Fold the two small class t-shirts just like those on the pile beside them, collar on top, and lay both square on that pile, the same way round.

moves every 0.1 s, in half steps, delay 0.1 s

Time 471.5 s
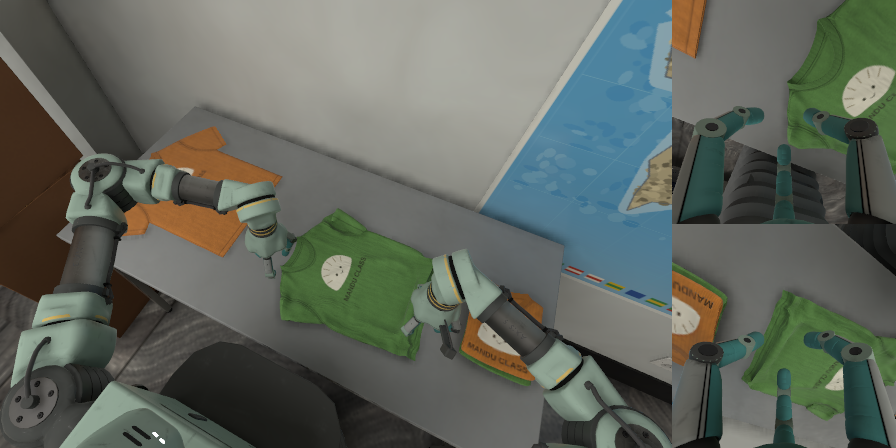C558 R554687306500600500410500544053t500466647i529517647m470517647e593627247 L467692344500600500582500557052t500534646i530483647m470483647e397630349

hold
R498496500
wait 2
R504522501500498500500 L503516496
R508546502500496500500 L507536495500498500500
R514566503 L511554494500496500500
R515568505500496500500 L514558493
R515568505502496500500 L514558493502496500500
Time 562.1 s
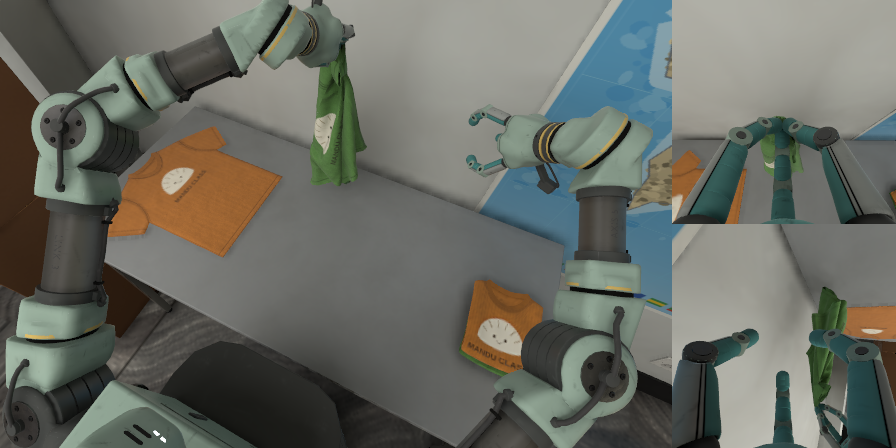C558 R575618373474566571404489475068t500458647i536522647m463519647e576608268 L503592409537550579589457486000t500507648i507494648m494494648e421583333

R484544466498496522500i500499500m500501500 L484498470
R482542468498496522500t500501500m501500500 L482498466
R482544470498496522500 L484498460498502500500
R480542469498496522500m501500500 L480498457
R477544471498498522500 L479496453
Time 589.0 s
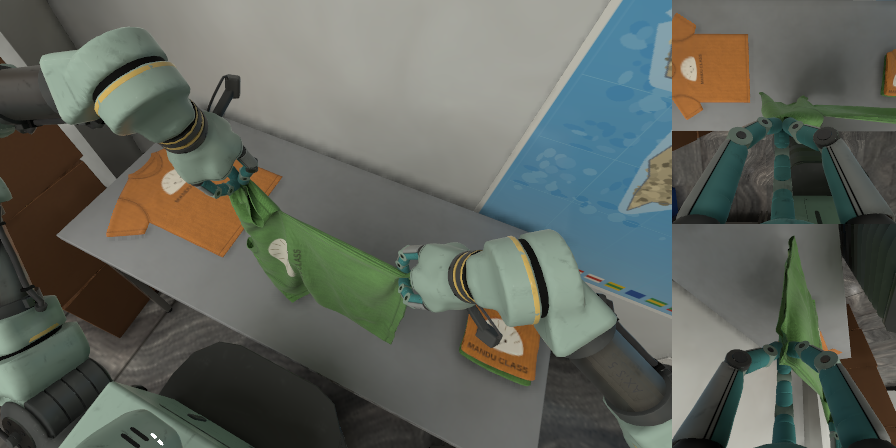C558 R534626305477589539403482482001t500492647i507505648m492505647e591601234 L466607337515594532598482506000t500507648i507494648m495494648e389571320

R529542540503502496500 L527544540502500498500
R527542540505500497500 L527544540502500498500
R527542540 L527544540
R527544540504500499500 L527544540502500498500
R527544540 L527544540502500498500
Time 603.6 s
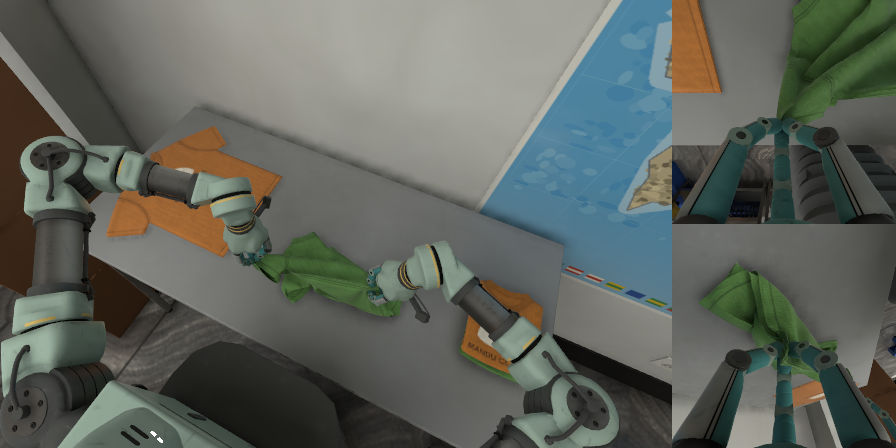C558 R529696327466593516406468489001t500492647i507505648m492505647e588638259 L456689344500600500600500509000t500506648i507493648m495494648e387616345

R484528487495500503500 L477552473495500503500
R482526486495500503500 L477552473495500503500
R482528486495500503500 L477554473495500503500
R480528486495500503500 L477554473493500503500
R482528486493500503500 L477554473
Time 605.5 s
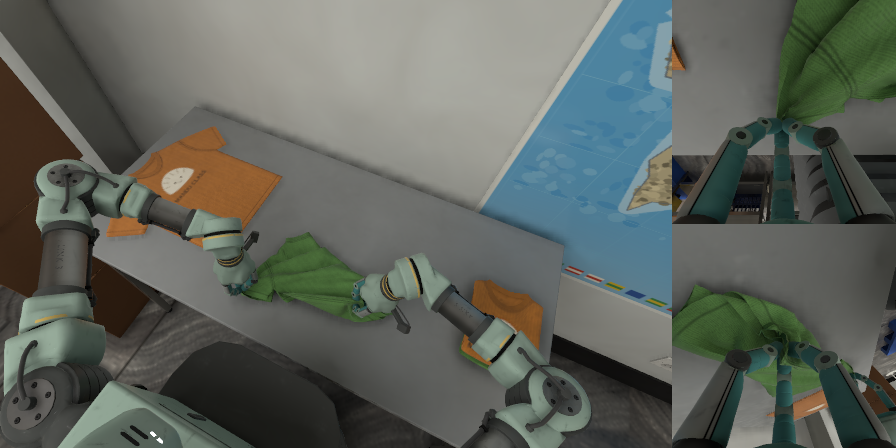C558 R522708323463592509407463491001t500492647i507505648m492505647e586646261 L446713334497600492600504509000t500506648i507493648m495494648e381630346

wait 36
L498496498t500474483i471519475
L496494497t500486490i481513484m519514483
L497494495t500509497i504500495m496501495
L497494495t500524499i520491498m478490498
L497494493t500523500i523488500m474488500
L497492495t500521501i520489502
L497492495t500509500i509495501m490495501
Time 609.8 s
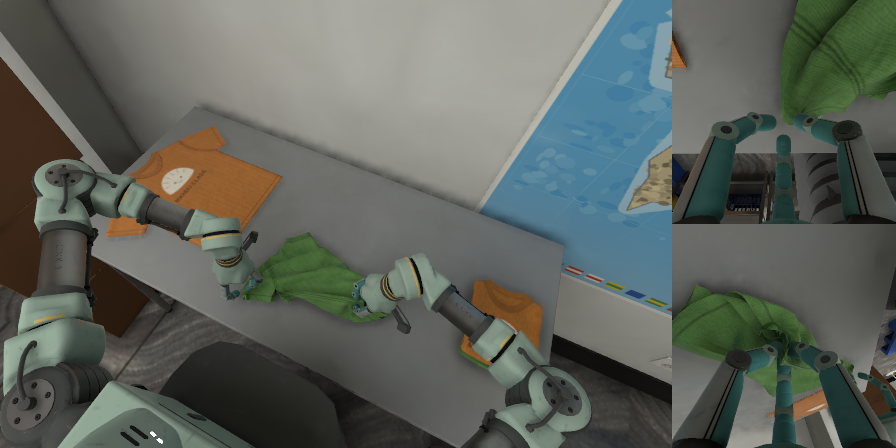C558 R522708323463592509407463491001t500492647i507505648m492505647e586646261 L445712333497600492600504508032t500525646i521488646m480488646e381630346

L497490495
L496476499500496500500
L497460504502490500500m501500500
L504450513502486500500
L508450520504484501500
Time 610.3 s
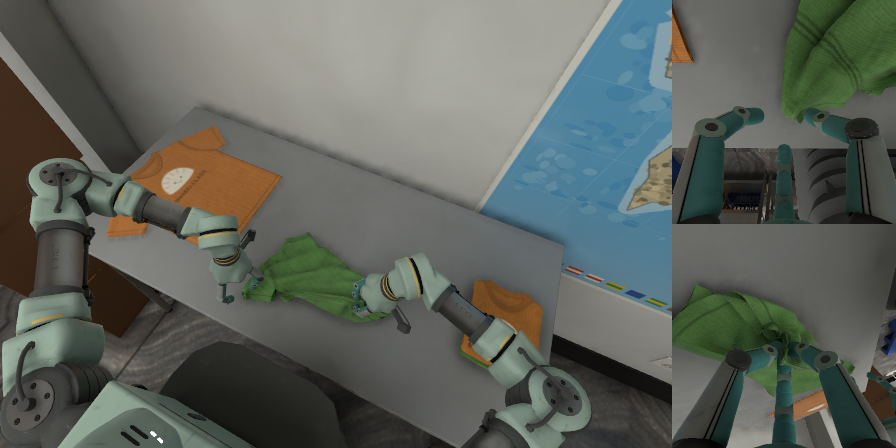C558 R522708323463592509407463491001t500492647i507505648m492505647e586646261 L445709333497600493599504511052t500534646i530483647m470483647e380628345

L516458530504484501500
L522464535504484499500
L527472540504484499500
L528478542504484499500
L530486543504484499500
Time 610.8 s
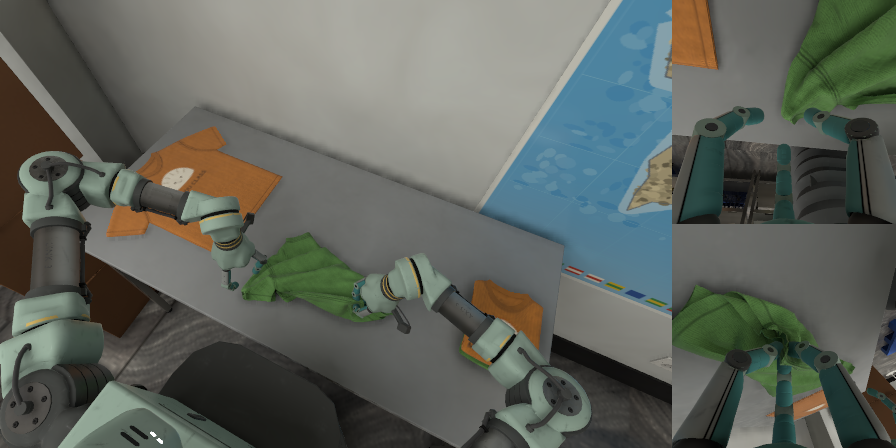C558 R522708323463592509407463491001t500492647i507505648m492505647e586646261 L448700340498600495597503522052t500534646i530483647m471483647e381624345

L530492543502484498500
L530498543504484499500e535496509
L530502543504484501500
L530508543504484501500
L528512542504484499500
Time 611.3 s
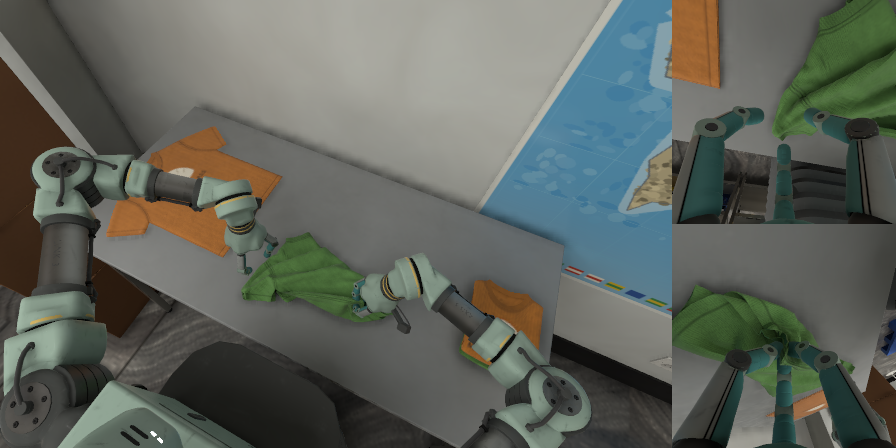C558 R522708323463592509407463491001t500492647i507505648m492505647e586646261 L454699350499600497594502534052t500534646i530483647m471483647e387623346

L524520542504484499500
L521522539504486499500
L513518525
L508510512
hold
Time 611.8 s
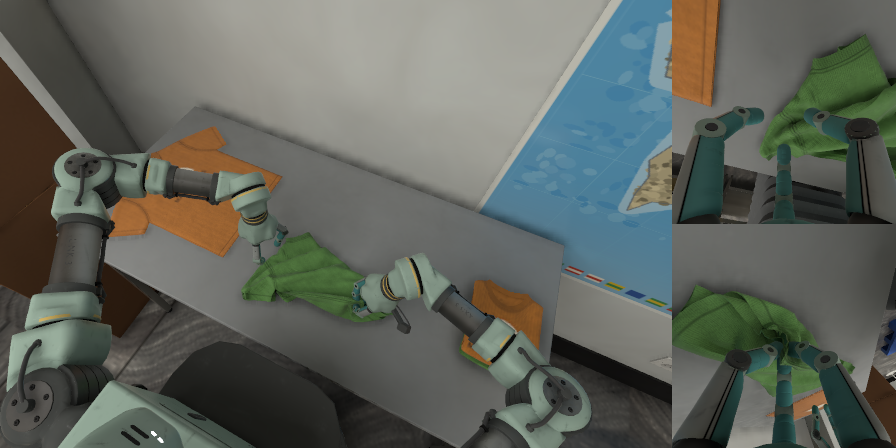C558 R522708323463592509407463491001t500492647i507505648m492505647e586646261 L459703358499600499590501544052t500534646i530483647m471483647e393625348

hold
hold
L501514496500502500500
L501532494500506498500
L502546492502510498500
L502550492502510498500
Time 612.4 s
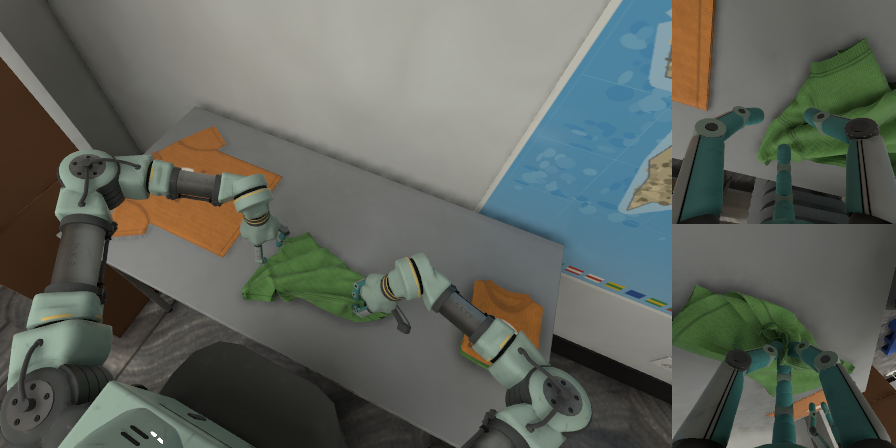C558 R522708323463592509407463491001t500492647i507505648m492505647e586646261 L460706359500600499590501543052t500534646i530483647m471483647e393627349

L502550492502510500500
L502548492500510500500
L501534494
hold
hold
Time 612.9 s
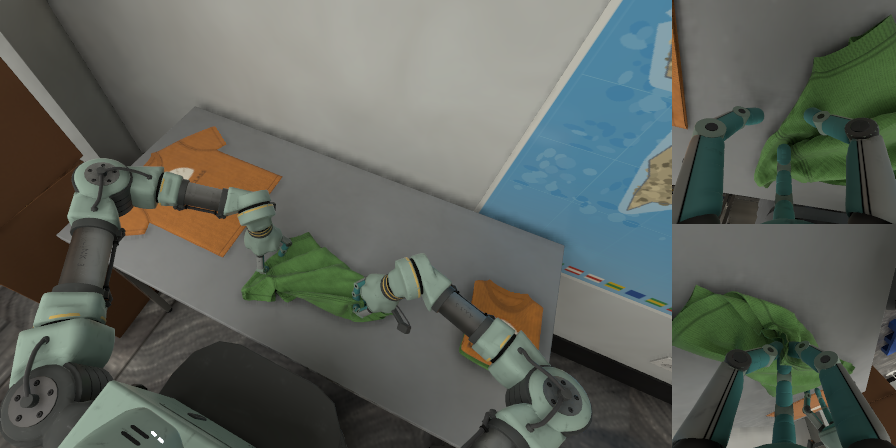C558 R522708323463592509407463491001t500492647i507505648m492505647e586646261 L460717357500600500593500536052t500534646i530483647m471483647e395633349

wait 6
L500498498
L500500498
L500504498
L498504498
L498504498
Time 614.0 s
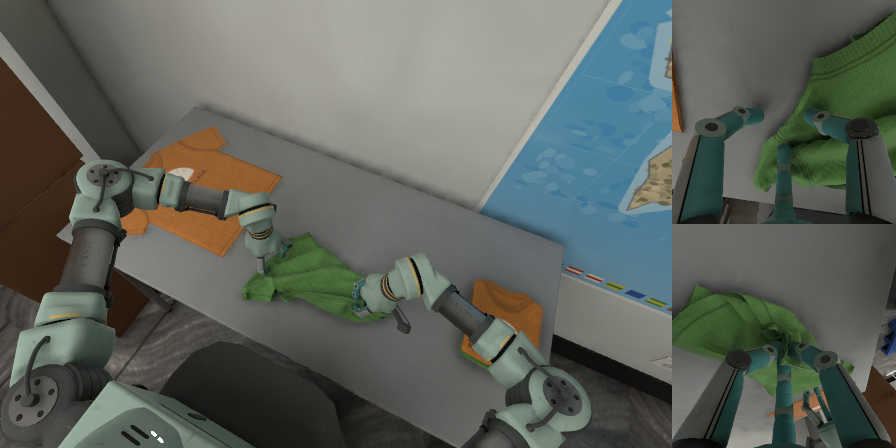C558 R522708323463592509407463491001t500492647i507505648m492505647e586646261 L461718357500600500593500536052t500534646i530483647m471483647e395634349

L498504498
L498504498
L498504498m499500500
Lt500499500
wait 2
Lt500500501
hold
Lt500495500i496503500m503502500
hold
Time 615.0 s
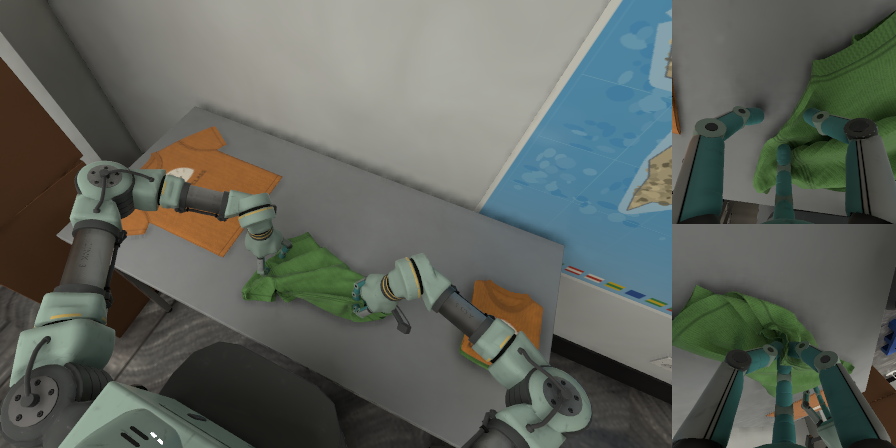C558 R522708323463592509407463491001t500492647i507505648m492505647e586646261 L461718357500600500593500536051t500534647i530483647m471483646e395635349

Lt500494500i496503500
L498502498t500495500i496502500m503502501
Lt500495500i496502500m503502501
L498504498t500495500i496502500m503502500
Lt500495500i496502500m504502500
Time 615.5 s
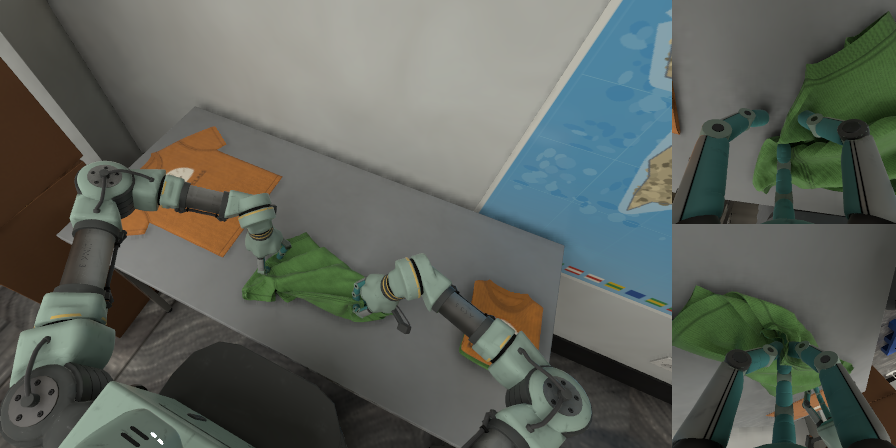C558 R522708323463592509407463491001t500492647i507505648m492505647e586646261 L461718357501600500593499536039t500526647i524486647m475485646e395635349

Lt500495500i496502500m504502500
L498502498t500496500i496502500
Lt500496500i496502500m503502500
R498498498 Lt500496500i496502500m503502500
Lt500496500i496503500
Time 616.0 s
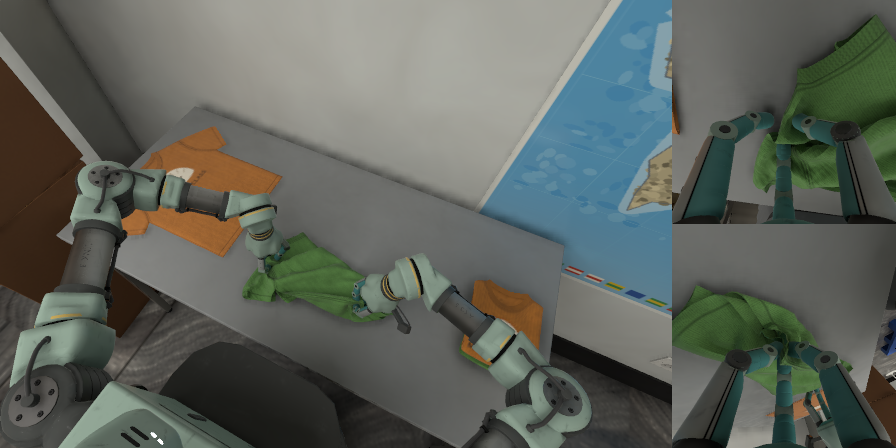C558 R522708323463592509407463491001t500492647i507505648m492505647e586646261 L461718357501600500593499536026t500519646i518489647m480488646e395635349

L496504497t500496501i496503500m503502501
Lt500496501i496503500
Lt500496501i495502500m503502501
L496504499t500495500i495502500m504503500
Lt500495500i495503500m504503500
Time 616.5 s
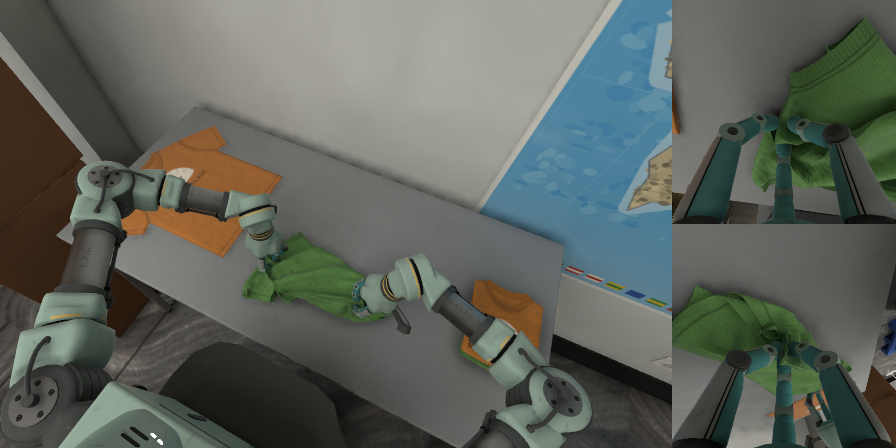C558 R522708322463592509407463491001t500492647i507505648m492505647e586646261 L461718357501600500593499536014t500512647i513493647m484490646e395635349

Lt500495500i495503500m504503500
Lt500495500i495503499m504502500
Lt500501500i494504499m504502500
L496504497t500501500i493505499m505503500
Li495504498
L498504498t500492497i490506494m507504496
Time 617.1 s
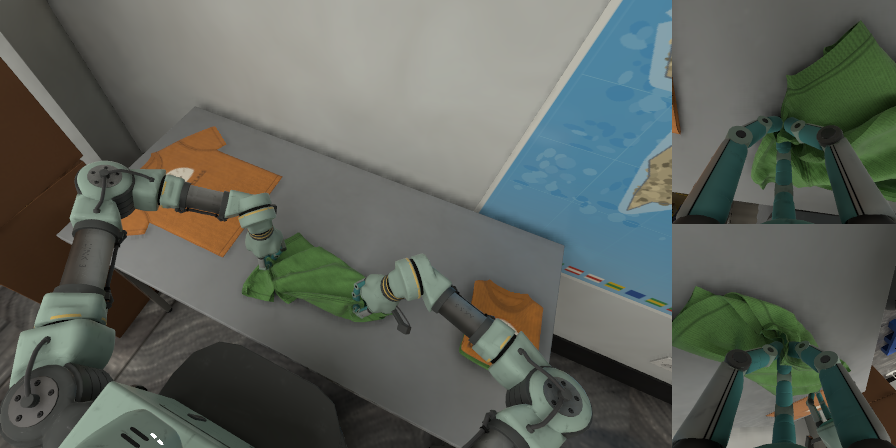C558 R522708322463592509407463491001t500492647i507505648m492505647e586646261 L461718357500600500593499536005t500509647i509495649m488493647e395634349

Lt500482491i479512485m518510488
L498502498t500475485i470517475m527515479
L498502498t500475484i469518473m529517477
Lm528517477
L498504498
L499504496
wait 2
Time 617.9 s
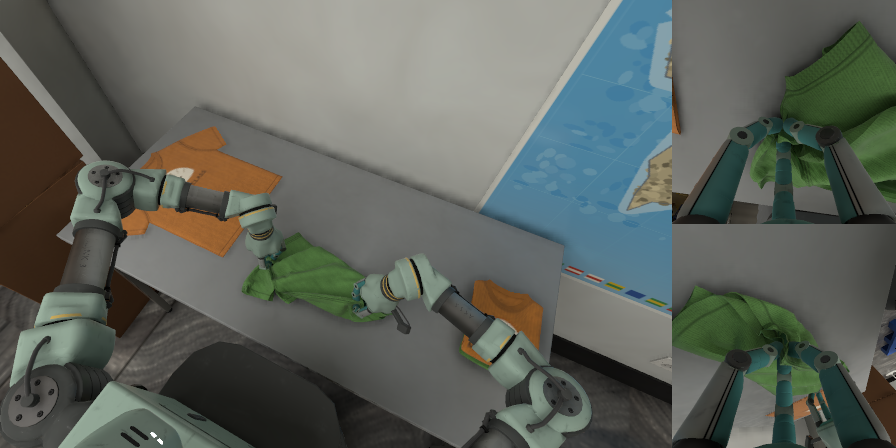C558 R522708323463592509407463491001t500492647i507505648m492505647e586646261 L461718357500600500593500536002t500507647i507495648m490494646e395634349

hold
L499504496
hold
hold
L499504494
hold
L501502494
hold
L501504496
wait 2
L501504496
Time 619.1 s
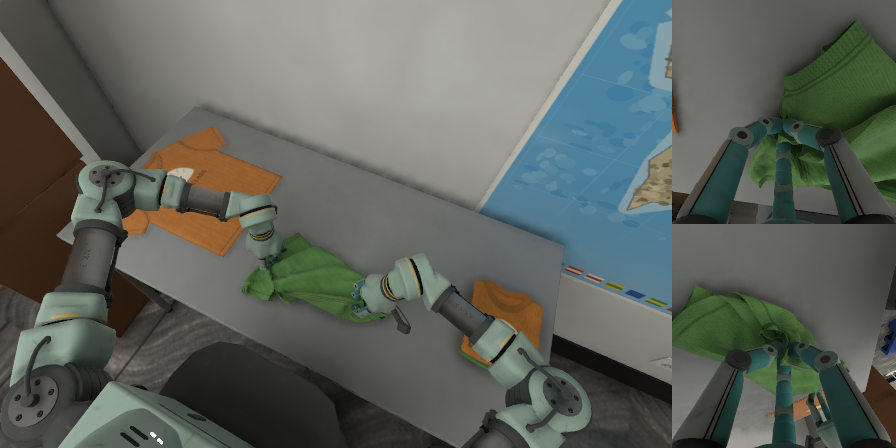C558 R522708323463592509407463491001t500492647i507505648m492505647e586646261 L461718357500600500593500536002t500507647i507495648m490494646e395634349

hold
hold
L499502496
hold
hold
L499504496
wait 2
R504490499 L499494496500502500500
R511484498 L498484498
R515476497 L498474498
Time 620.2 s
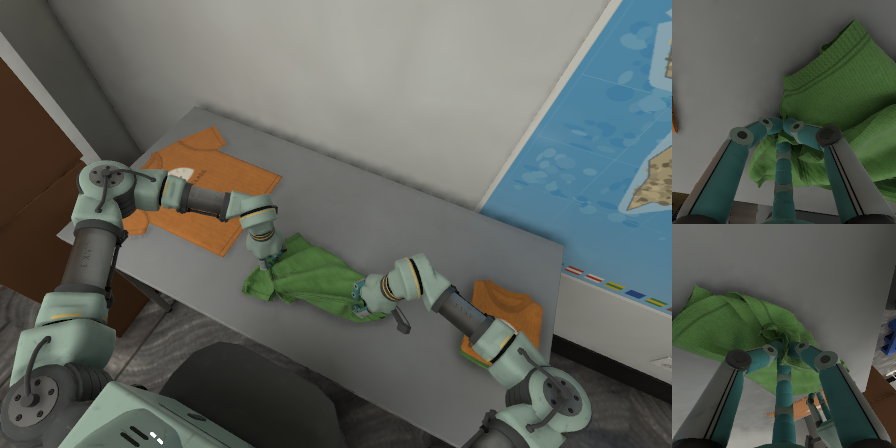C558 R522708323463592509407463491001t500492647i507505648m492505647e586646261 L461718357500600500593500536002t500507647i507495648m490494646e396634349

R515474495 L498466498500502500500
R519464496 L498454498
R526454495502500498500 L500440500
R531446496e511460486 L500430502
R532444494505500497500e512462482 L500426502
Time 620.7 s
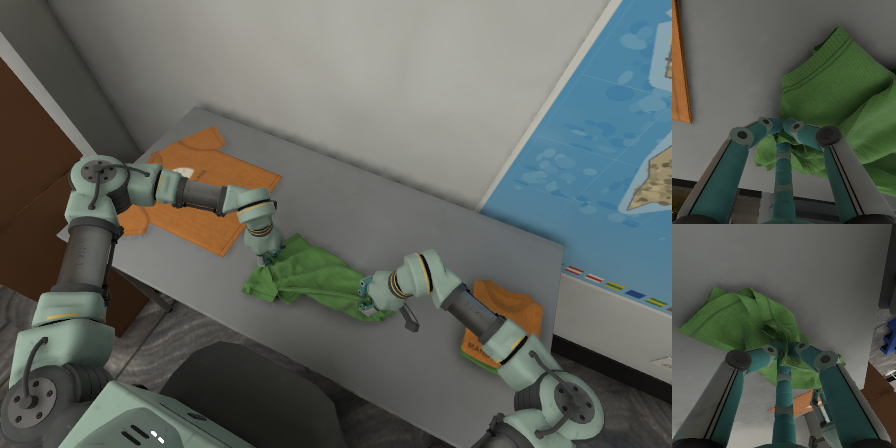C558 R526702322463592509407464491001t500492647i507505648m492505647e587642259 L461711357500600500594500534002t500507647i507495648m490494646e394630349

R534444495e511464484 L498428502
R534442495505500497500e507468483 L499426504
R533444497 L498428502
R531444496504500499500 L498428502
R531444496504500499500 L498426502
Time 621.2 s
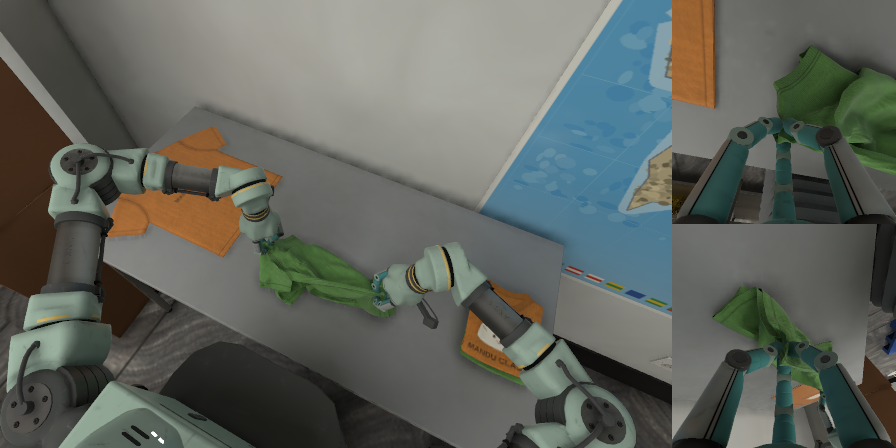C558 R533691322465593512407466490001t500492647i507505648m492505647e590634254 L461696358500600500594500534002t500507647i507495648m490494646e393621348

R532444494505500497500 L500428502
R534442495 L500426502
R532446494503500496500 L500432502
R521460496 L498450502
hold
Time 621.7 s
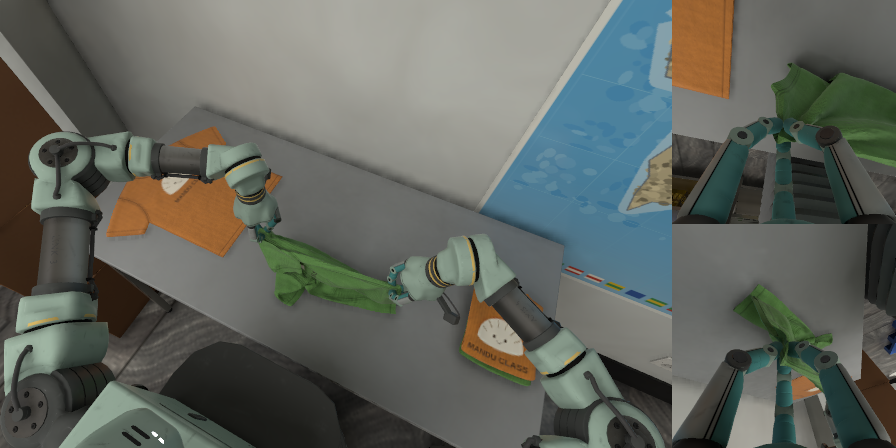C558 R540679321466593515406467489001t500492647i507505648m492505647e592628250 L461681358500600500594500534002t500507647i507495648m490494646e392613346

hold
hold
hold
hold
hold
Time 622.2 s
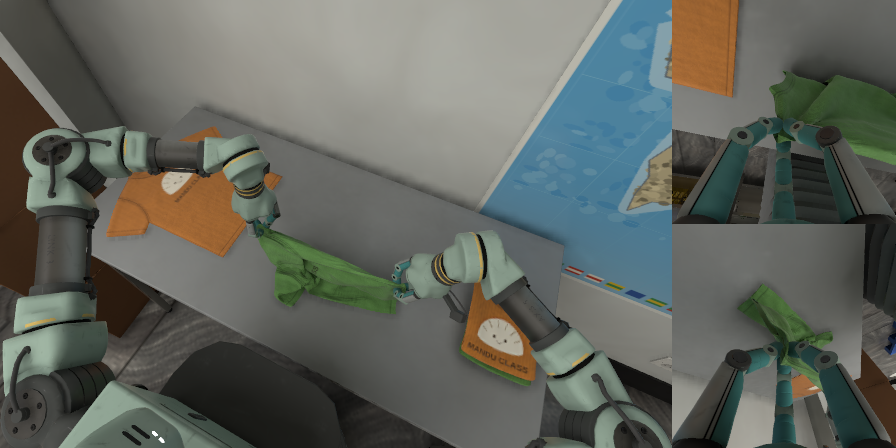C558 R542677321466593515406468489001t500492647i507505648m492505647e592627249 L461678359500600500594500534002t500507647i507495648m490494646e392611345

hold
hold
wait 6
R499474494502500500500 L499474494
R498452489504500499500 L498450489502500498500
R497432485 L497430485
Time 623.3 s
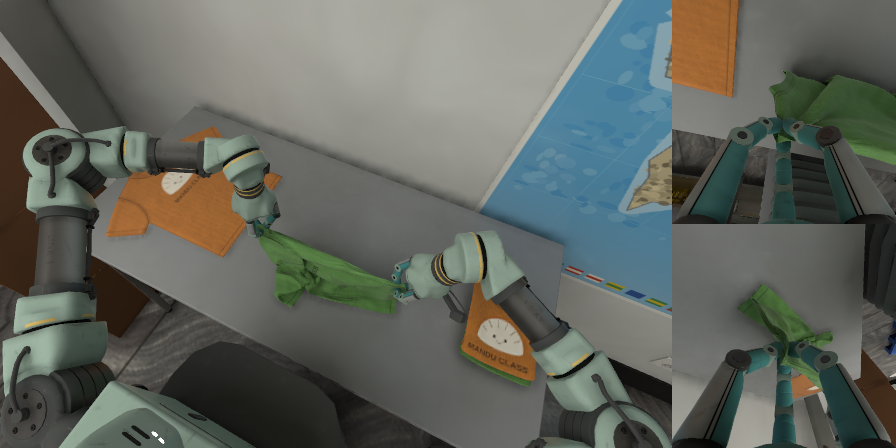C558 R542677321466593515406468489001t500492647i507505648m492505647e592626249 L461678358500600500594500534002t500507647i507495648m490494646e392611345

R495428483504500499500 L495426485504500499500
R496428481504500499500 L493428482504500499500
R496428481504500499500 L495428483504500499500
R496430479504500499500 L494430480504500499500
R496430479504500499500 L494430480504500499500
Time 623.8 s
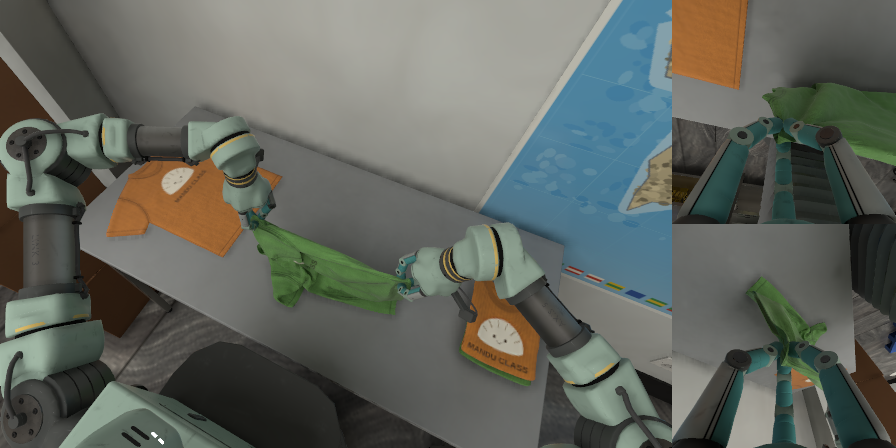C558 R541663318467593518406469488001t500492647i507505648m492505647e592620245 L460663356501600503594498534002t500507647i507495648m490494646e390603342

R495430476505498497500 L492430478
R493430474 L493430476503500496500
R491432472504500499500 L493430474505500497500
R492434470504500499500 L491432472
R492434468 L490434469504500499500
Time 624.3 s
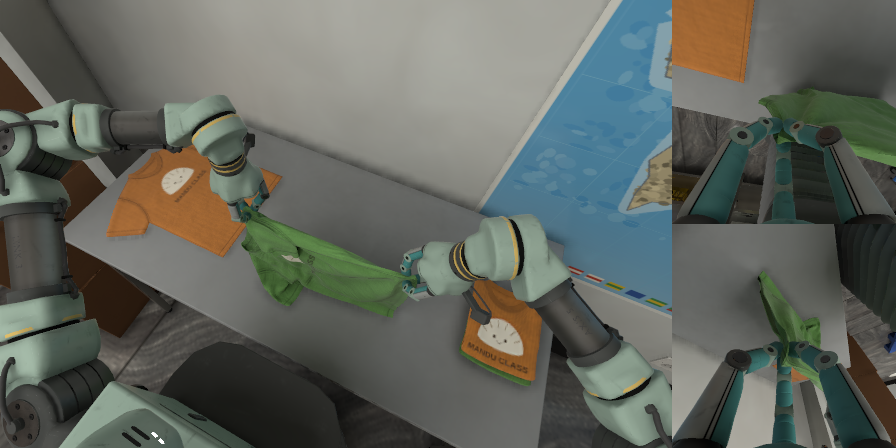C558 R540648313469593521405471487001t500492647i507505648m492505647e592612242 L459649351503600506594495534002t500507647i507495648m490494646e388595338

R493434466505500497500 L490434467
R491436464 L489434465504500499500
R489438463504500499500 L489436463504500499500
R488440459504500499500e495468474 L488438459504500499500
R488440457 L486442456504500499500
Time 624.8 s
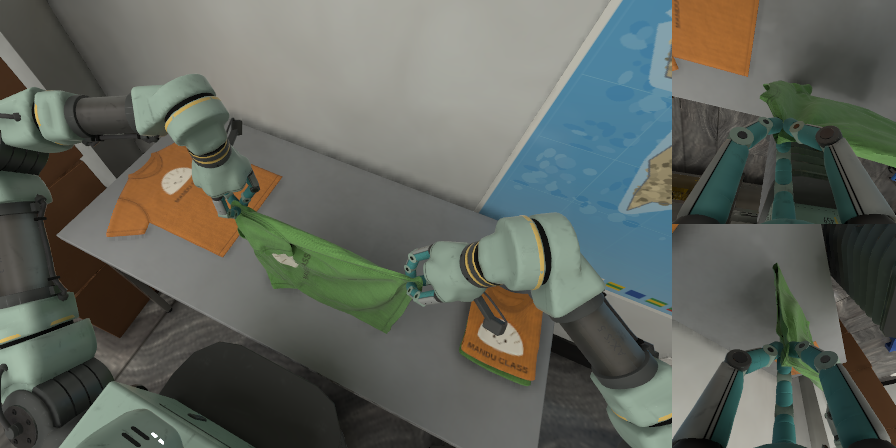C558 R539635307470592524405473486001t500492647i507505648m492505647e592606237 L457635345504600509594493534002t500507647i507495648m490494646e386587333

R487442453504500499500 L486442456
R487446453502500498500 L485446454505500497500
R486450450505500497500 L483448452
R484452446 L482450447
R483454443505500497500 L480454445502500498500
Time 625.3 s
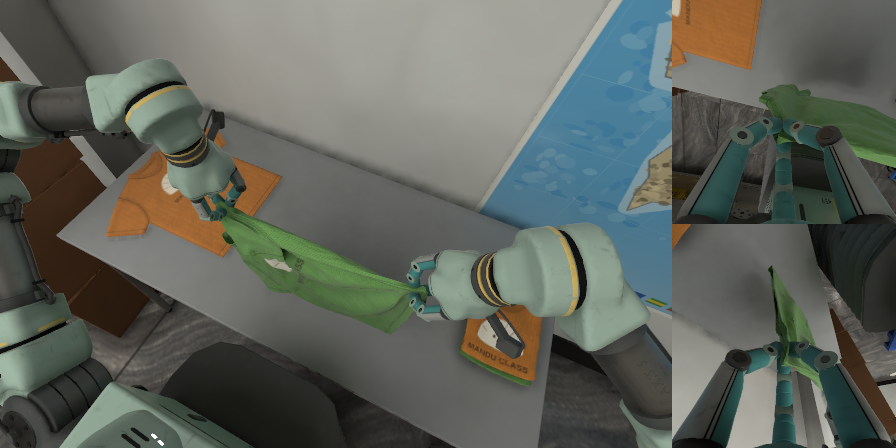C558 R537624297471592527405474485001t500492647i507505648m492505647e591600231 L455624336505599512594491534002t500507647i507495648m490494646e383581327

R483456442 L481456441504498499500
R482462439504498499500 L481460441e486474471
R483466442 L481464443504500499500
R488476457502500498500 L486476458
R493486476
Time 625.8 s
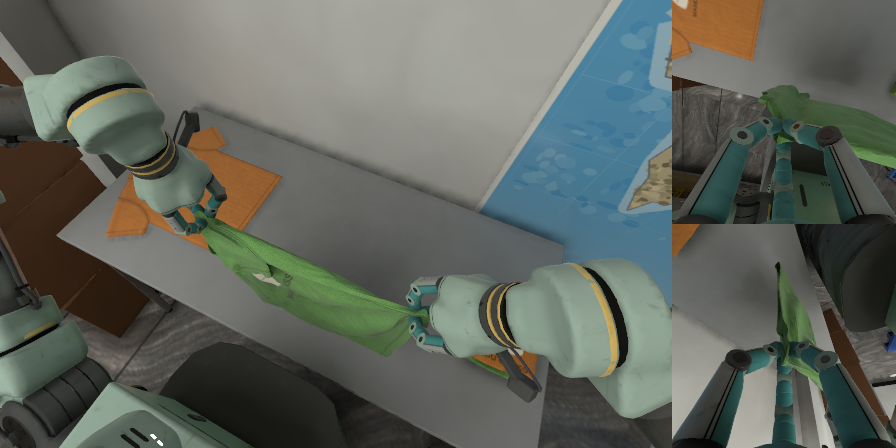C558 R533615286472591530404476484001t500492647i507505648m492505647e591597224 L451615324506599515593489534002t500507647i507495648m490494646e380576321

hold
hold
hold
hold
hold
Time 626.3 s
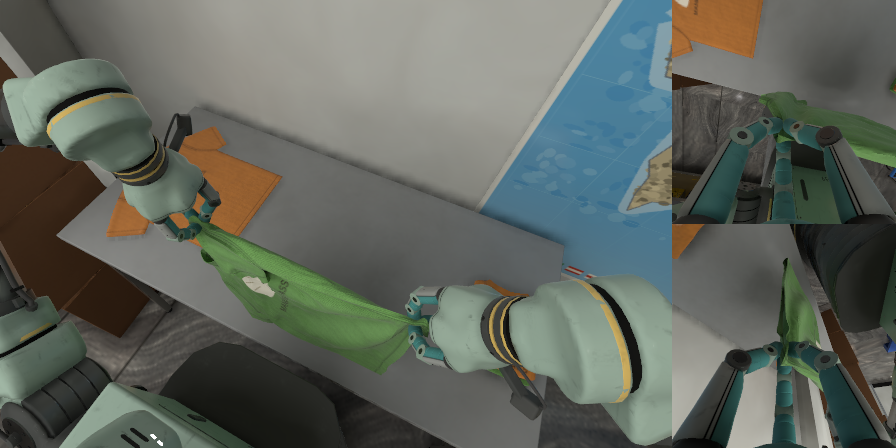C558 R533614283473591530404477484001t500492647i507505648m492505647e590596222 L451614322507599515593489534002t500507647i507495648m490494646e380575320

L497496495
R496496497
hold
hold
L498498498
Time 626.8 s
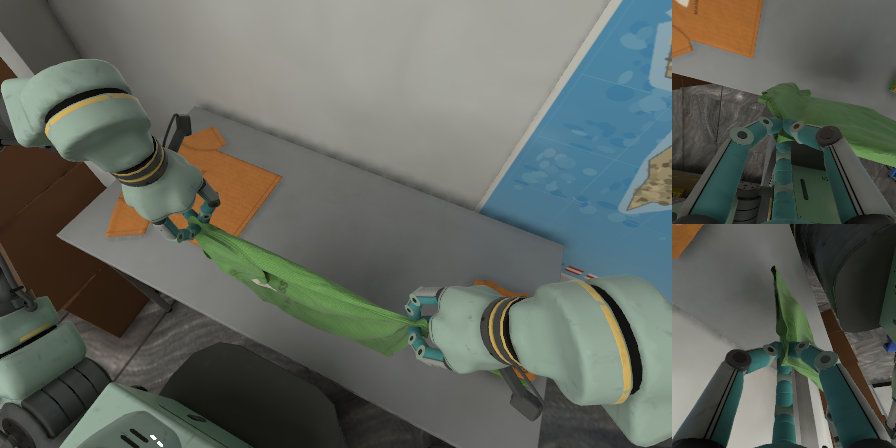C558 R532614283473591530404477484001t500492647i507505648m492505647e590596222 L450613321507599515593489534002t500507647i507495648m490494646e380575320

hold
R498498498502500500500
hold
hold
hold
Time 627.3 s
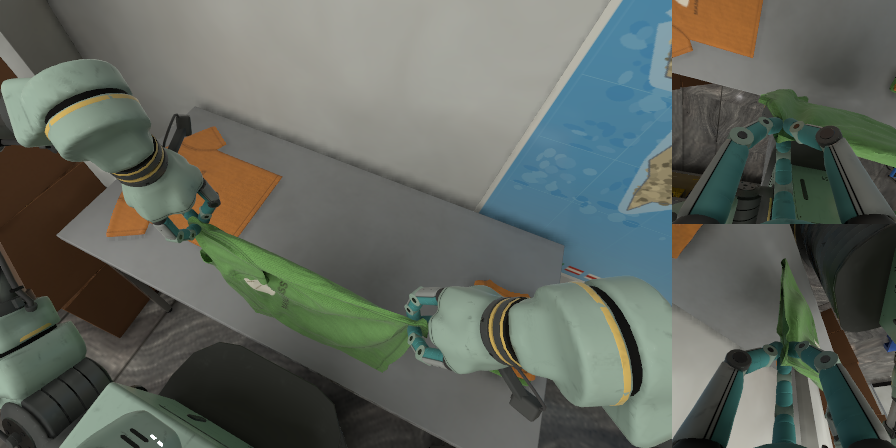C558 R532614283473591531404477484001t500492647i507505648m492505647e590596222 L451613321507599515593489534002t500507647i507495648m490494646e380575320

hold
hold
hold
hold
hold
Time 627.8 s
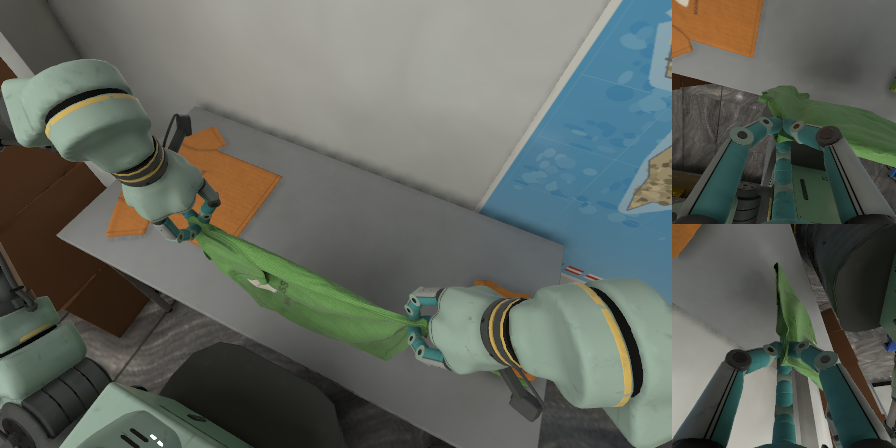C558 R532614283473591531404477484001t500492647i507505648m492505647e590596222 L451613321507599515593489534002t500507647i507495648m490494646e380575320

hold
hold
hold
hold
hold
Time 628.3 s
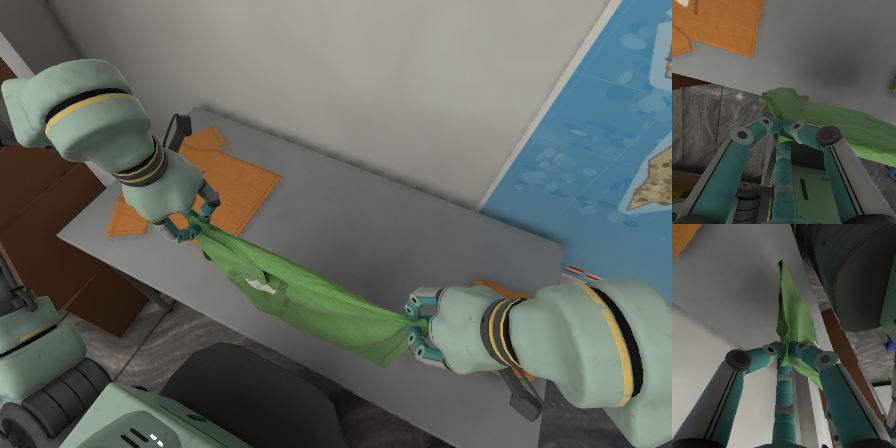C558 R532614283473591531404477484001t500492647i507505648m492505647e590596222 L451613321507599515593489534002t500507647i507495648m490494646e380575320

hold
hold
hold
hold
R501512504502500498500 L501512504503500496500
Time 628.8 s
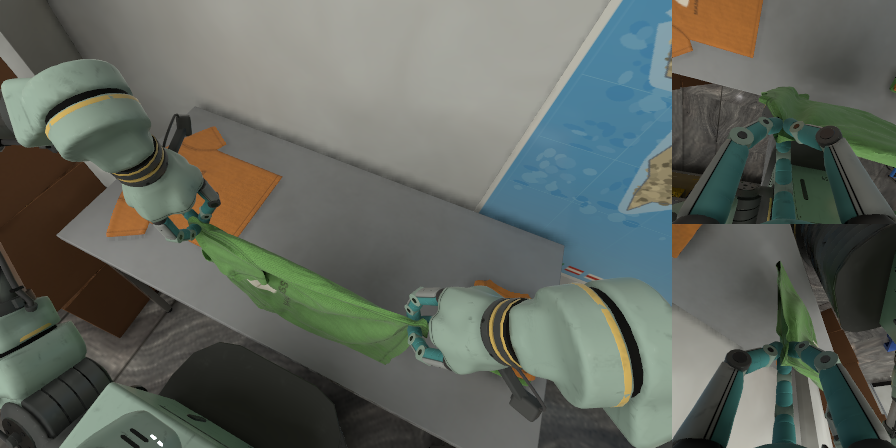C558 R532614283473591531404477484001t500492647i507505648m492505647e590596222 L451613321507599515593489534002t500507647i507495648m490494646e380575320

R504526511 L504528511505500497500
R507538518505500497500 L505540515507498495500
R508542522505500497500 L506544520507498497500
R511544529507500497500 L513544527507500495500
R517546538507500497500 L517546538507500495500
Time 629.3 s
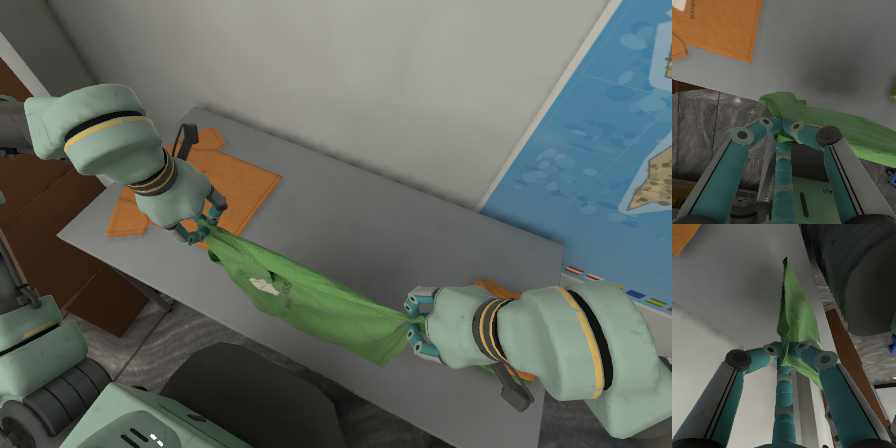C558 R534620286474591533404478484001t500492647i507505648m492505647e592599223 L452620324509598519593485534002t500507647i507495648m490494646e379578322

R520546545507500497500 L520548545507500497500
R523548549507500497500 L521548549507500497500
R523548549507500497500 L521548549507500497500
R523548549507500497500 L523548549507500495500
R521548547507500495500 L521548547507500495500
